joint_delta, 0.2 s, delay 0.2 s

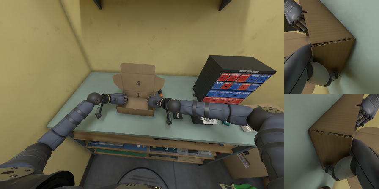R joints 74 34 -102 102 21 -30 -3, 583 -21 31, 76 -3 -65, -2 100 -7, 9, tips 19 35 124, 20 59 124, 3 58 124, -12 58 121, -28 58 110. L joints 18 43 -24 105 64 -49 -85, 578 217 29, 74 4 -67, 0 100 6, 11, tips 19 -34 124, 21 -60 124, 4 -59 125, -12 -60 120, -28 -59 110. Torso joints 708. Base. Head 7 46. Camera 130 10 571, 69 8 -72, 12 -99 0

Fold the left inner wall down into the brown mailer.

R570512479538565483505525t497487501i501511501m500512501r500513500l501515500 L528519512536518461532522t497511501i500489501m500488500r500488501l501487500
